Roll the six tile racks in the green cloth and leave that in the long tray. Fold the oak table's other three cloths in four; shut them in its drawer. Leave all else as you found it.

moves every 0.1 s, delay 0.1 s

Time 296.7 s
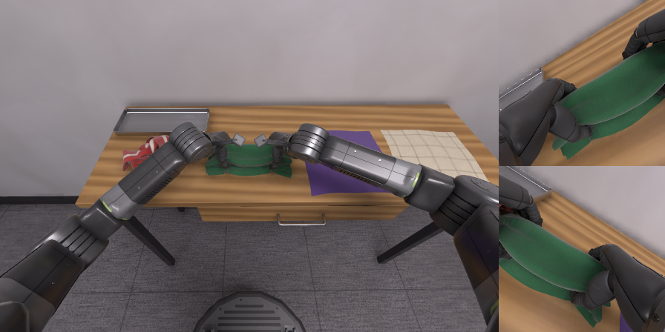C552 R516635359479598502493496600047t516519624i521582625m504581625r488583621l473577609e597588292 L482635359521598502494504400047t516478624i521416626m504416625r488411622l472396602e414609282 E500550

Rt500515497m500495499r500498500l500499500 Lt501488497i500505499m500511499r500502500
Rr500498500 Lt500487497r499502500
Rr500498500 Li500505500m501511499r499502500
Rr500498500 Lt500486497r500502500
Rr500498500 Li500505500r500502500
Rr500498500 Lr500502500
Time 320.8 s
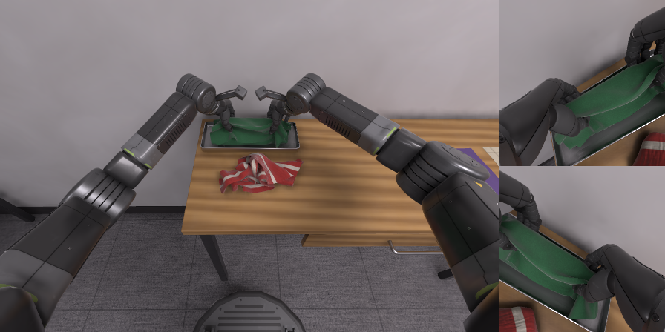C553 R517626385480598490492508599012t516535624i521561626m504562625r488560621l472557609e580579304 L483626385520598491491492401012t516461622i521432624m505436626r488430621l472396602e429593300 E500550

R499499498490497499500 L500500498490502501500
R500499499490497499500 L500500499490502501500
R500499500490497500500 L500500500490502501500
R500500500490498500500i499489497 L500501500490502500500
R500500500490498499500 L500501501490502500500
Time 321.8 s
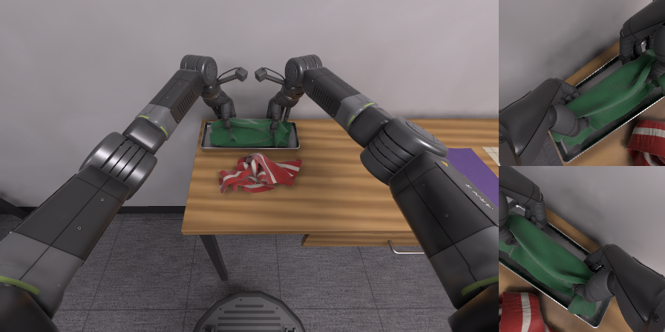C552 R517627385484589458485540591012t516534624i521561626m504560624r488560621l472557609e561571311 L484626385516590459485461409012t517462622i521433624m505437625r488430621l472396602e444577309 E500550

R499501499496499499500 L500503498495501500500
R500501498
hold
R500501498500500500500
hold
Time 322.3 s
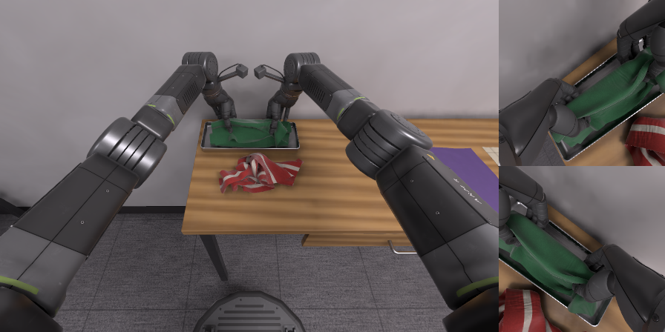C552 R517627385485588455485543589011t517534624i521561626m504560624r488560621l472557609e556569312 L484626385516588455484457411012t517463623i521433624m505438625r488430621l472396602e448573311 E500550

hold
hold
hold
hold
hold
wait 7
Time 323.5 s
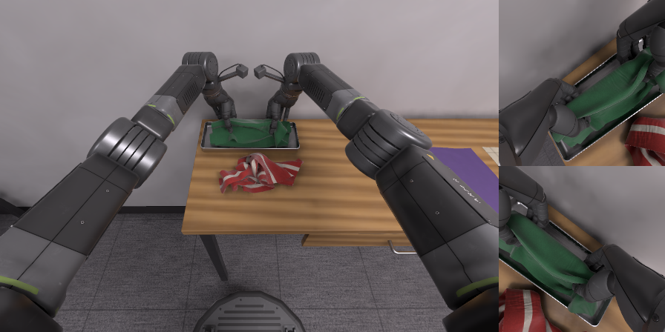C552 R517627385485588454485543589011t517535624i521562626m504560624r488560621l472557609e556569312 L484626385516588455484457411012t517463623i521433624m505438625r488430621l472396602e448573311 E500550

hold
R500499499 L500499499
hold
hold
hold
hold
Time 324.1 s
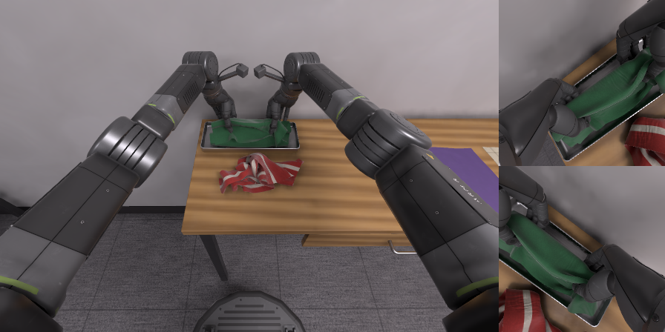C553 R517627385485588454485544589011t517535624i521562626m504560624r488560621l472557609e556569312 L484626385516588454484457411012t517462622i521433624m505437625r488430621l472396602e448572310 E500550

R500498498 L500498498
hold
hold
hold
R500500498 L499502498l500501500
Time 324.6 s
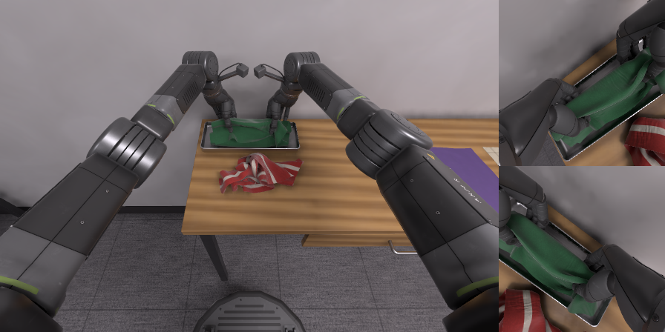C553 R517627385485588454485543589011t517535624i521562626m504560624r488560621l472557609e556569311 L484626384516588454484457411012t517462622i521433624m505437626r488430621l472396602e448573310 E500550

R501502497t499508497i500496498m500504500r500506501l499506502 L498504498t499499499i500498500m499499499r500496501l500503502
Rt499488501i500513501m500517502r500514502l498520502 L498504498t498517502i500488501m499485500r499487501l500506503
R501502498t498472500i500521500m500523501r500527501l500530499 L498505498500499501500t498531502i500480501m500478500r500482501l500507504
Rt498469500i500526499m500520501l501522498 Lt499530502i500482501r500485500l500506503
R500500499500500501500i500517498m500516499l502511498 Lt500519500m500483500l500506502
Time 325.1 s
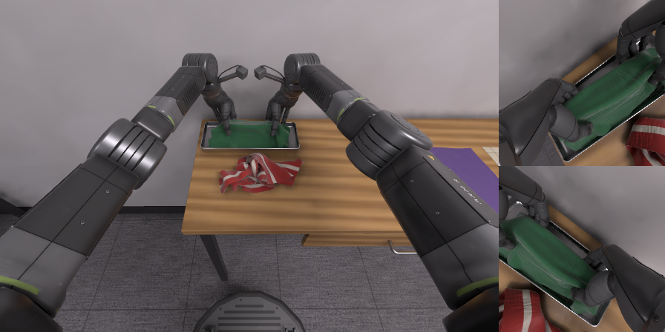C553 R517628385485588454485543589046t515517625i521578627m504579626r488581623l471582611e556569312 L483627385515588455485457411048t515483625i521417626m504424624r488415622l472403606e448573310 E500550

Rt500492500i500507499m500508500r500505499l502503499 L499502498i500496500m500482501l501505502
R501499499l501502499 Lm500482501
R501500499501500500500l501502499 L500505497500500500500m500484501
R500500499l500501500 Lm500498500
R500500499 L499500499m500505500
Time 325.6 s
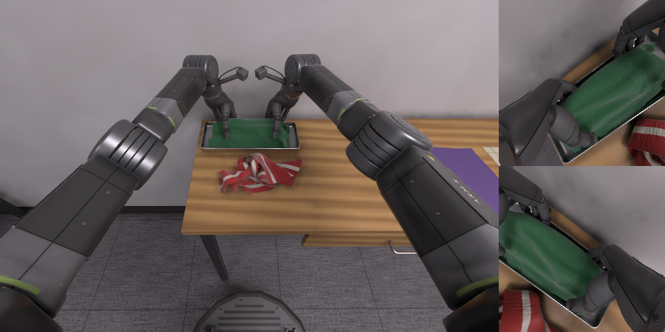C553 R517628385484588455484543589071t515504625i521589625m504590625r488590621l473590609e557570311 L483629385515588455485457411073t515496624i521410626m504405625r488410622l473409608e447574310 E500550

R500500499501500500500 L499500499m500505500
R500500500l500502500 L500500500501499500500m500504500
R500501499
R500501499501500500500 L500500500
R500501499 L499500500501500500500
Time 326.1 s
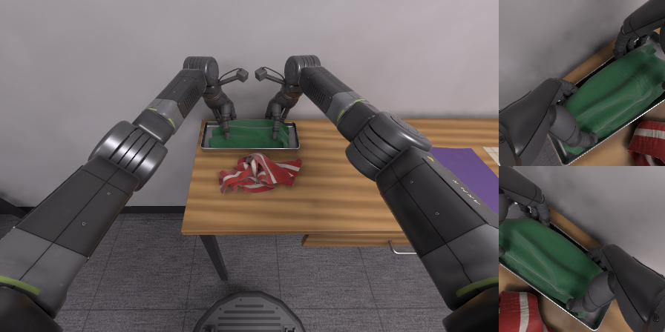C553 R517629385484588456484542590071t515504625i521589625m504590625r488590621l473590609e557570311 L483629385516589456486458410070t515496624i521410626m504411625r488410622l473409608e448574310 E500550

R501501500 L500501500
R500501501501501500500 L500502500501500500500
R500501501 L499502500501500500500
R500502501501500500500 L499502500m499497501
R500502500 L499503500
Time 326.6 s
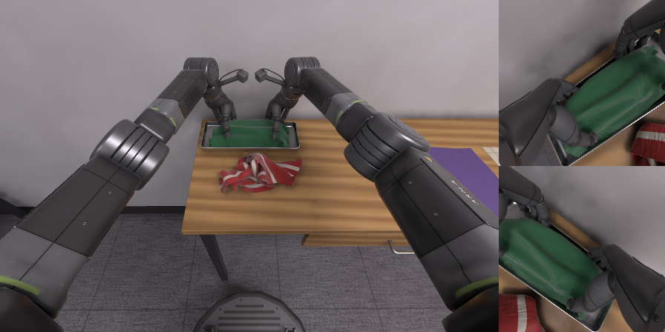C552 R517629387484589457485540590070t515504625i521589625m504588625r488589621l473590609e556570312 L483630387516589458486460409069t515496624i521410626m504413625r488410622l473409608e449573310 E500550

R500502500501500500500 L500502500500500500500m499496500
Rm500502499
hold
Rm499503500 Lm500496500
hold
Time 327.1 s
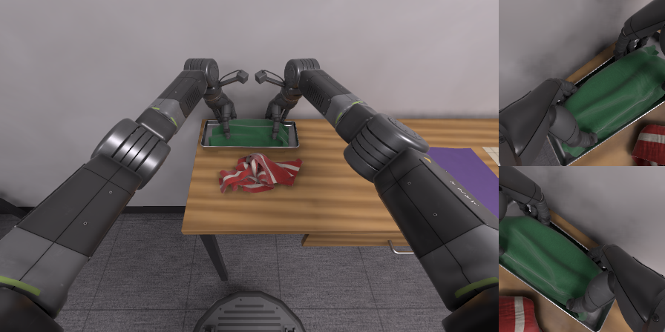C552 R517630387484590459485539591070t515504625i521589625m504588625r488589621l473590609e556571311 L483630387516590459486461409070t515496624i521410626m504411625r488410622l473409608e449573310 E500550

Rm499504500
hold
hold
R500498499m500503500 L500499499500500500500
R500497500501500500500 L499498499501500499500
R500496501502501500500 L499496500502500499500
